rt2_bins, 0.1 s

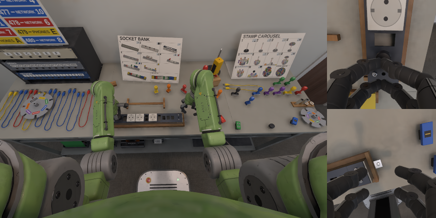R 464 -162 127, 1 0 -100, -28 -96 -1, 39, tips 18 -28 146, 18 27 147, -18 27 147, -18 -28 147. L 462 272 76, 1 8 -100, -100 0 -1, 0, tips 19 3 143, 18 -5 144, -18 -4 146, -18 4 146. Base. Camera 92 -4 799, 49 -1 -87, -2 -100 0

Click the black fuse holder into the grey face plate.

0 128 128 128 128 128 128 177 128 128 128 128 128 128 128 128 128 128 128 128 128 128 128 128 128 128 255 128 128 129 128 128 128 128 128 128 128 128 128 128 128 128
